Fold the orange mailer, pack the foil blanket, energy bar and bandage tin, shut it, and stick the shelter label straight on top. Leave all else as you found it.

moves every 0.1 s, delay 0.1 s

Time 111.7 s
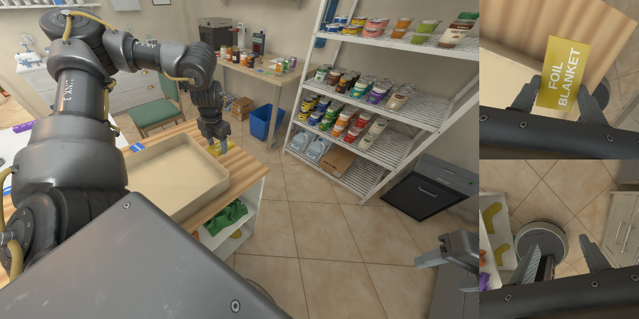C546 R607605268501600501584500445060e642515222 L480604364505600505580499441055e418520354 E534546

R501500500 B498500500
L500500500 B492500504
B484500509
B476500516
B468499521
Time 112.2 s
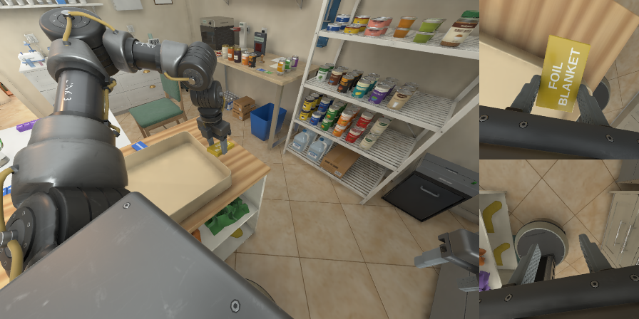C546 R607605268501600501584500445060e640515221 L479604364504600504580499441055e415520351 E534546

B460499525
B453499528
R499500499 B447499531
L499498498 B441498536
B436498539
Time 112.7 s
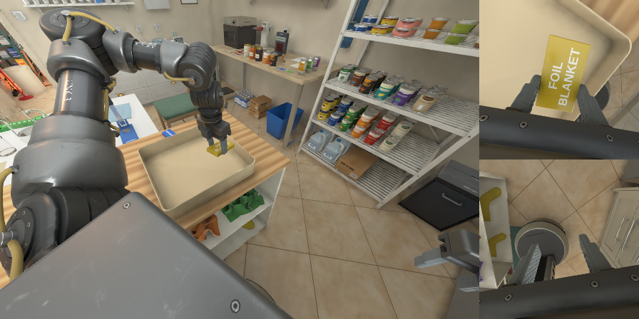C546 R607605268501600501584500445060e641515222 L479604364504600505580499441055e417520353 E534546

R498498499 B433498539
L499499499 B431497540
B429497543
B430497542
B431497540
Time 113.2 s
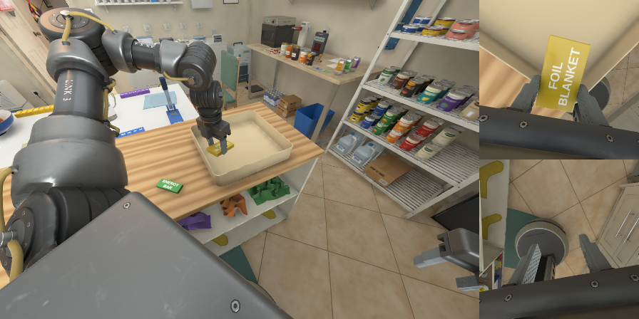C546 R607605268501600501584500445060e640515221 L479604364505600505580499441055e413520349 E534546

B432497540
B434497538
B438498535
B442498533
B447498531
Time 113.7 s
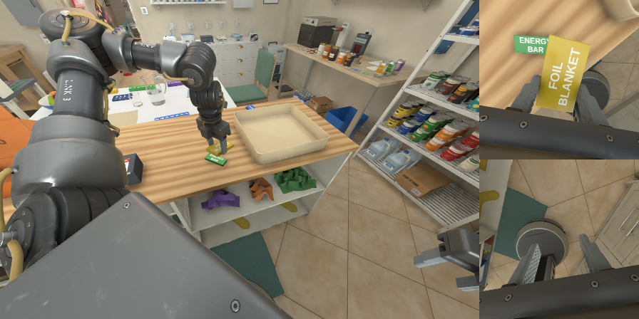C546 R607605268501600501584500445060e641515222 L479604364505600505580499441055e415520351 E534546

B454498528
B461499522
R502501501 L502501501 B469499517
R503501500 L503501501500500501500 B477499513
R502501500 L503500501 B485499509
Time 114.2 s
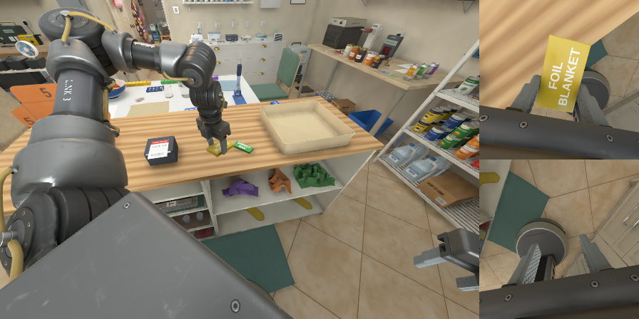C546 R607605268501600501584500445060e642515223 L479604364505600505580499441055e418520355 E534546

hold
B502500506
B511500516
B519500530
L499501502 B526501542
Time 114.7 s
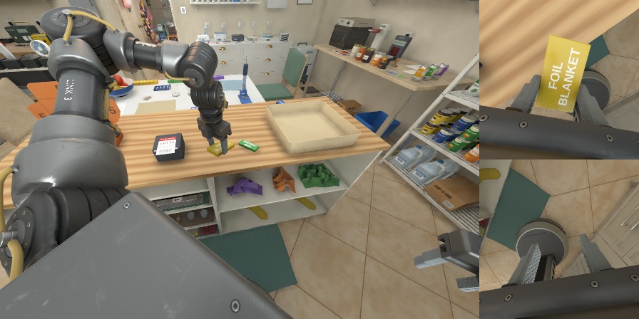C546 R607605268501600502584500445060e643515226 L480604365504600505580500441055e417520355 E534546

R499500503 L498501502 B532501553
B538502560
B544503568
L500501501 B548503574
R500501502 B551504577
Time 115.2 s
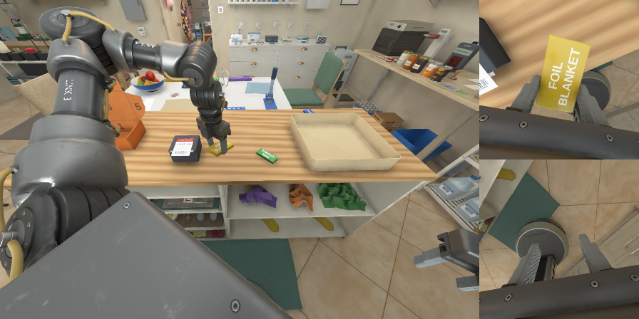C546 R607605268501600502584500445060e643515229 L479604364504600505580500441055e416520355 E534546

L499501501 B552504579
B554504581
B553504578
B551504576
B547504571
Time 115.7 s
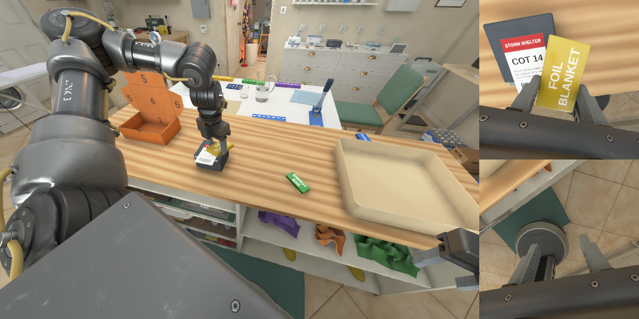C546 R607605268501600501584500445060e641515222 L479604364504600505581500441055e417520354 E534546

B543503564
B538503554
B533502546
B525502536
R500499498 L501499499 B517501525
